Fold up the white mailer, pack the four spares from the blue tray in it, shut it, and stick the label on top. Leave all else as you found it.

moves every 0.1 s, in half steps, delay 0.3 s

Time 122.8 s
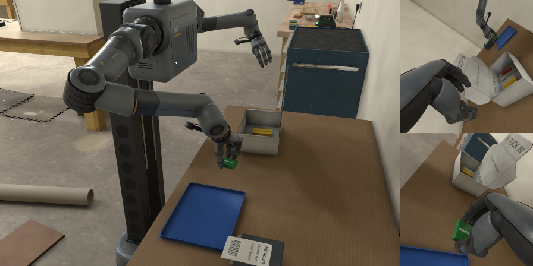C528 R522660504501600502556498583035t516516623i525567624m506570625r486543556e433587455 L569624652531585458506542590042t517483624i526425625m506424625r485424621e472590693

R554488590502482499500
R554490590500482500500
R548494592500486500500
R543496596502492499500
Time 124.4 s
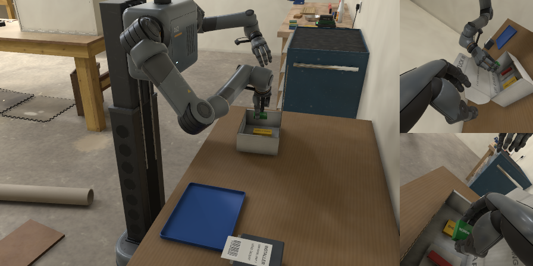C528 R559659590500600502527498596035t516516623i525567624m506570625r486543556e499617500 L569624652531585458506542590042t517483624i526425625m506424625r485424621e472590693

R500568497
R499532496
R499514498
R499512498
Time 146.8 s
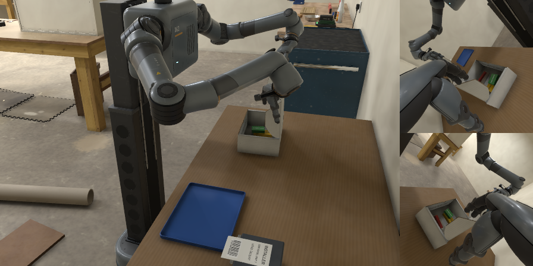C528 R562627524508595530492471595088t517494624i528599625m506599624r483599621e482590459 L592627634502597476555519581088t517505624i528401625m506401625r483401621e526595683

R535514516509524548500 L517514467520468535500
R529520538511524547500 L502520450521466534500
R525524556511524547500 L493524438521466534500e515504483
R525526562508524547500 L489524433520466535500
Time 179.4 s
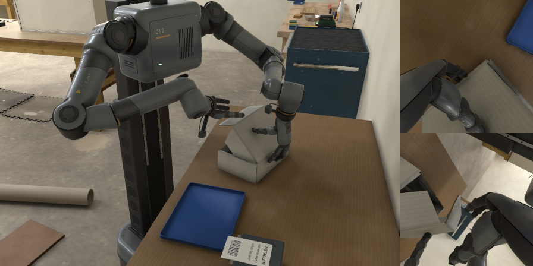C528 R526634532590529534459526587088t517495624i528599625m506599624r483599621e409610474 L554660524444567549450426544096t517513621i529394623m506393625r482393621e568606602

R511526494489498496500
R515526491489496496500
R520522487489496496500i500499500
R525522483490498497500
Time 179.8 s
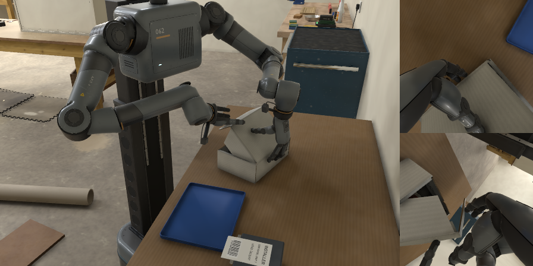C528 R527643533590529533458532585088t517495624i528599625m506599624r483599621e411613476 L553660524446569548448428546096t517513621i529394623m506393625r482393621e567606604

R525520481
R525516481 L500500500499500498500
R515522486503502500500 L495504504493500490500
R505528494504502502500 L490506507486500485500
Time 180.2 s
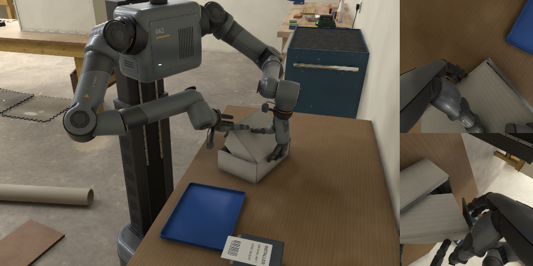C528 R531648531589529534457538582088t517495624i528600625m506599624r483599621e414614475 L553660524446569548448428546096t517513621i529394623m506393625r482393621e567606604

R502520499503502500500i500497501 L493504508490500490500
Lm500501500
R502502499500502500500 L498502501
R502500499i500496501 Li500502501
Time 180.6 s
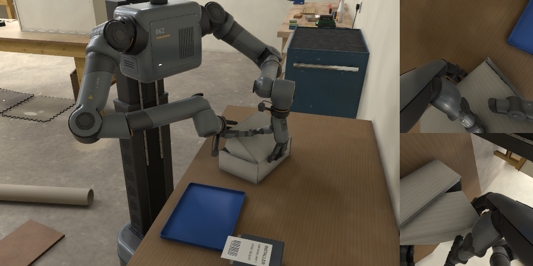C528 R534652528589529534457536582089t517495624i529601624m506599624r483599621e417616476 L553660525451575543443434550096t517513621i529393623m506392625r482393621e567606607

Ri500495501
Lt500499500i500503500
Li500504500
Rt500499500i500495501 Li500504501m500502500
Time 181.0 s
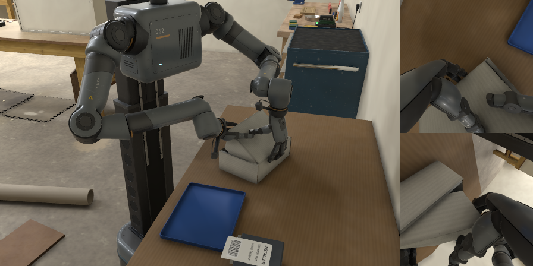C528 R534653528589529534457535583089t517495624i529601624m506599624r483599621e417616476 L552661525451577542442436550096t517513621i529393623m506392625r482393621e567607608

Li499508503
Lt499502499i499510504
L498500501500502500500t499504498i499510503
Lt499503499
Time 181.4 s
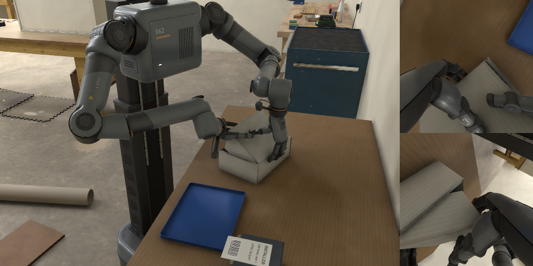C528 R534653528589529534457536583088t517494624i528600625m506599624r483599621e417616476 L552661525451577542442436550096t517513621i529394622m506392625r482393621e567607608

Lt500499501i499509502m500499500
Lt501497502
Li499508502
Ri500495501 Li499508502
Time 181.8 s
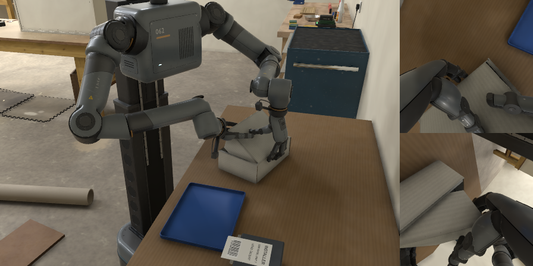C528 R534653528589529534457536583089t517494624i528599625m506599624r483599621e417616476 L553661525452577542442436551096t516516620i529397624m506394625r482393621e567607608

Li499509502
R500500500 L497500502500500500500i499509502
R498512501 L495504506494500492500i499509502
R495524504 L490508510486500485500i499509502
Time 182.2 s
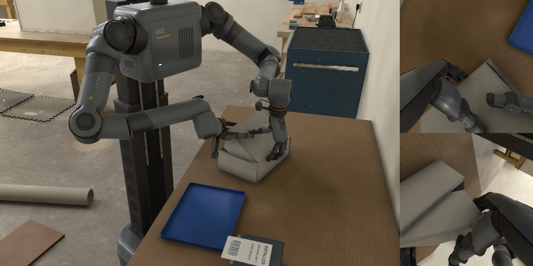C528 R534653528589529534457535583089t517494624i528599625m506599624r483599621e417616476 L553661525452577542442436551096t517513622i529398625m506393625r482393621e567607608

R490520507 L489510511483500481500
R487508510 L489510511483502481500
R479498516 L487510510484502482500t500497501
R471490525 L489512509485500484500
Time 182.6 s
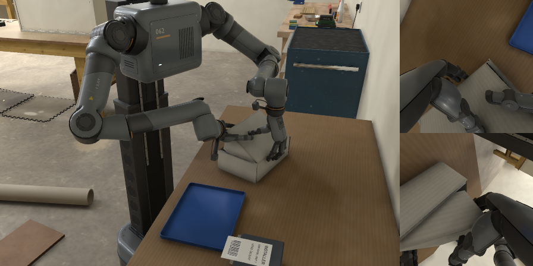C528 R534657529589529534457535583089t517494624i528598625m506599624r483599621e416617478 L552662525458583536437445555096t517514621i528401625m506393625r482393621e566607613

R463486531 L492512509487500487500t500495502
R458484534 L493510508491500492500t500494502i500502500
R471490525i500499500 Lt500494502
Ri500503499 Lt500493502
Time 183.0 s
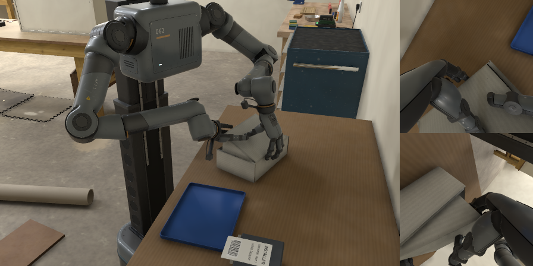C528 R529657532590529533457536583089t517494624i528598625m506599624r483599621e413617478 L551663526469591528432458560096t517516620i528405626m506393625r482393621e565608618

R498500501i500504499 Li500503501
Lt500493502i500504501
R500500500 Li500503501
Lt500492503i500501500
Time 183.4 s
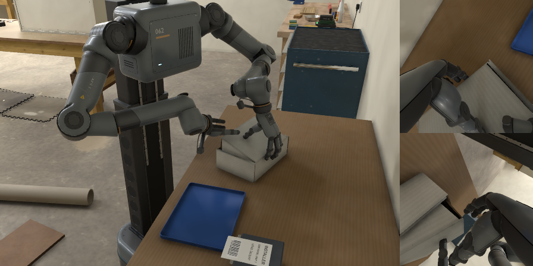C528 R523654537590529533458536583088t517494624i528597625m506599624r483599621e407615479 L550664527472593524430463561096t517515621i528404626m506393625r482393621e564608620

Lt501492503i500500499
hold
hold
Li500501501
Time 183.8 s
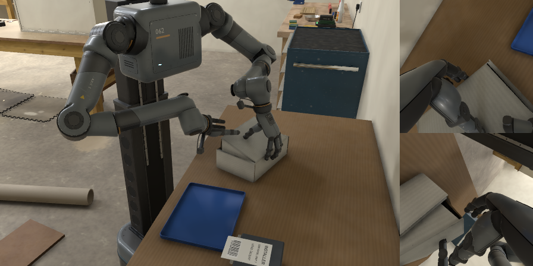C528 R523654537590529533457536583089t517494624i528599625m506599624r483599621e407615479 L550664527472593524430463561096t516514621i528404626m506393625r482393621e564608620

Ri500502500r500497500
Rt500497499i500504500m500503500r502480497 Li500503501
Rt500495498i500505499m500506500r504449477 Li500504501
Rt500494498i500505499m500507500r504448454
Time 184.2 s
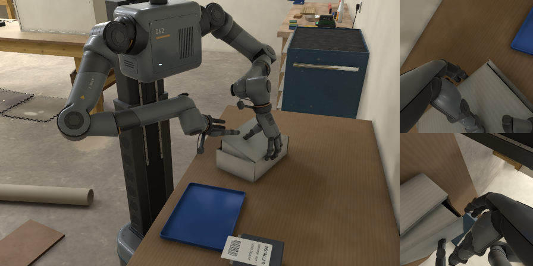C528 R523654537590529533457536583089t517494624i528599625m506599624r483599621e407615479 L550664527472593524430463561096t517512622i528402625m506393625r482393621e564608620

Rr502469453
Rr500492471 Li500502500
Li500501500
Rr500500497
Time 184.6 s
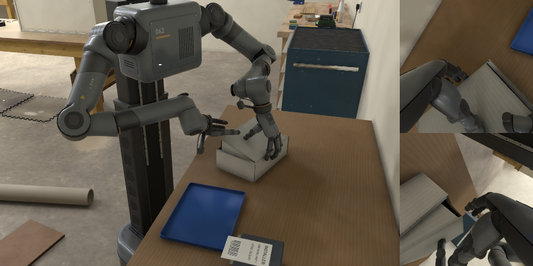C528 R523654537590529533457536583096t517489622i529606624m506606625r487543586e407615479 L550664527472593524430463561096t517512622i528403626m506393625r482393621e564608620

Lt501495501i500503501
Rr500500499 Li500503501
Li500502500
Lt501496501i500501500
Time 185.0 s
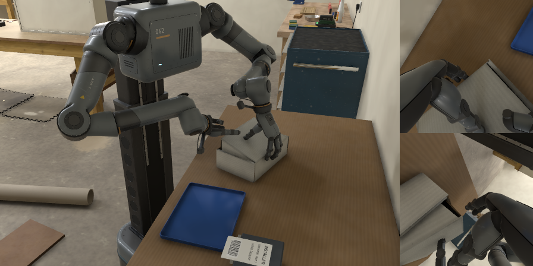C528 R523654537590529533457536583096t517487622i529606623m506607625r487540567e407615479 L550664527472593524430463561096t517512622i528403626m506393625r482393621e564608620

Rt500502501m500499500
R485492481t500513502i499494501m500494500 L498508504495500494500t500497501i500499500
R461478452t500518502i499489501m500488500 L493512510489500486500i500501500
R457474434509510505500i499489501m500488500 L490516513483500481500
R474480429524526515500t500510500i499488500m500488500 L490518510479502476500t500498501e486504534
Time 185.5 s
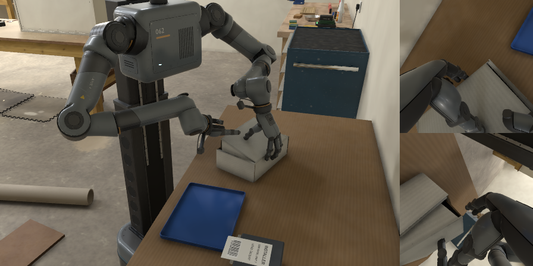C528 R523654537590529533457536583096t517487622i529606623m506607625r487540567e407615479 L550664527472593524430463561096t517512622i528403626m506393625r482393621e564608620

R488488429531536521500t500511500i499488500m500488500 L493516508481502479500i500503501e488504527
R494490429533540523500t500514500i499489500m500488500 L496512505489500489500t499500500e491504517
R495490428533540523500t500513500i499489500m500488500 L498510504495500494500
R494490426531540521500t500510500i499488500m500488500 Lt499501500i500501500
